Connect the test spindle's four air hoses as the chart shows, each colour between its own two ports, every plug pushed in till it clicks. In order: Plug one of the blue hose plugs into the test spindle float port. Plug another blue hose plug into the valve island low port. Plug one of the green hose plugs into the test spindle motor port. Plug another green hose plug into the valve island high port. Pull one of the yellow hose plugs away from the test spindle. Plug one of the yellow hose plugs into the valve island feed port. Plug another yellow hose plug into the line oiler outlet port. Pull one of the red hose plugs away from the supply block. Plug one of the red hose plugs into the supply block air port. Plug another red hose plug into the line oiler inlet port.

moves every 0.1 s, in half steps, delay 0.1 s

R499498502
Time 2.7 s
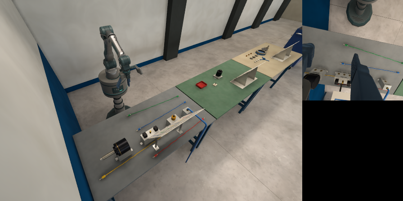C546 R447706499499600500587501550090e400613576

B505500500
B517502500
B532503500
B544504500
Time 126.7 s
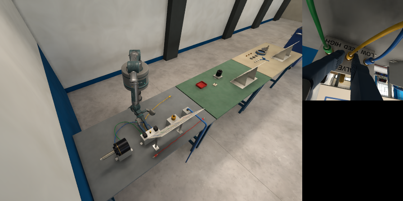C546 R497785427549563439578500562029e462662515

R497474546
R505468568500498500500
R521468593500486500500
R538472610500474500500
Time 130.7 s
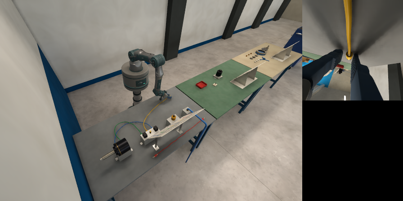C546 R561796561565563542445500584029e516660537

R499502502499500502472
hold
hold
hold
hold
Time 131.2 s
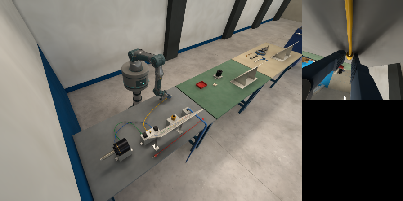C546 R561796561565564542445500584016e516659537

hold
hold
hold
R497484500
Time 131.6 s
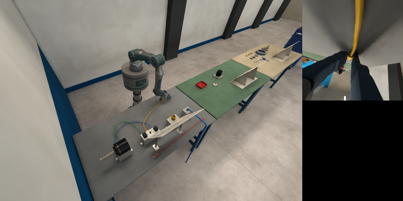C546 R561796561565564542445500584015e516659537

R496466495500502500500
R492444477500512500500
R483434457500526500500
R475436432501538498500
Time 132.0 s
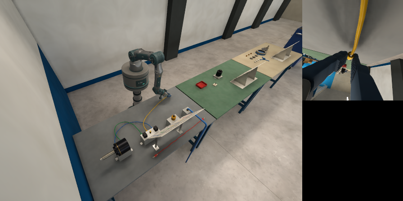C546 R559786556568564535454500589015e512649538

R469448410501544498500
R465462397500546500500
R464474395498546499500
R463482395498548500500
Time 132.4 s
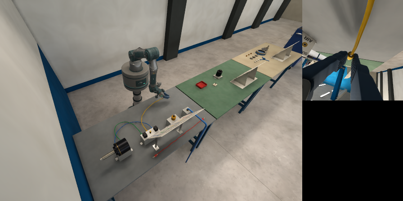C546 R553777534576564511486500599015e499641534

R462486393500548500500
R461490393500548500500
R460494392498548500500
R461498392498548500500
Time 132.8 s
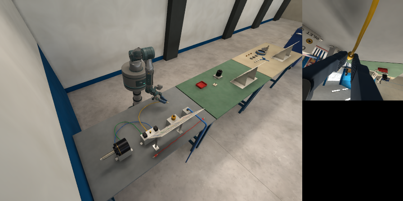C546 R544775511575564483522500598015e491640531

R462504392498548500500
R466514393498548501500
R474522396498550501500
R484530411498550501500
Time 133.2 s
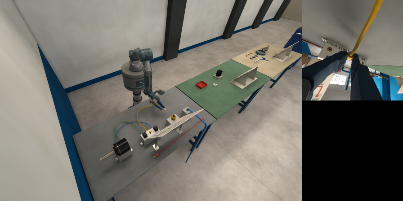C546 R537779487564564458555499583015e490643528

R497536430498548501500
R504534451498542501500
R508528470499534501500
R505516488500520500500
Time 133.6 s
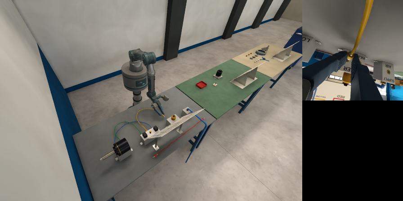C546 R537786474548564440578500563015e498651528

R503504500
hold
hold
hold
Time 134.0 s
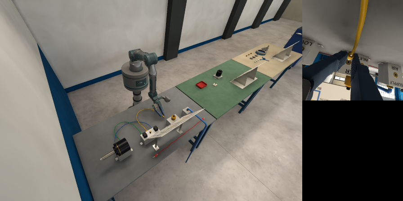C546 R537787474546564439580500560015e499652529

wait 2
R514494491
R527492480498500499500
R528492476
R524494478
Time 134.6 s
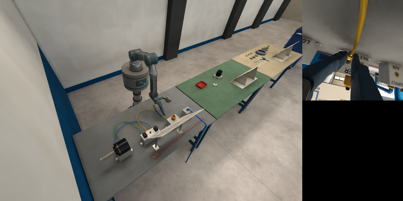C546 R541787471546564438580500560015e501652529

R520494480
R515494484
R510496487
R506496489
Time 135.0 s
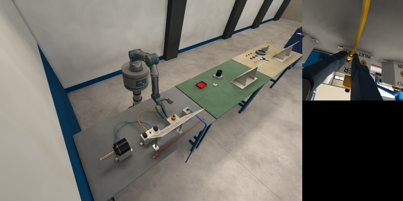C546 R545786467547563438580500560015e502653530

R507496490
R506496492
R506496495
hold
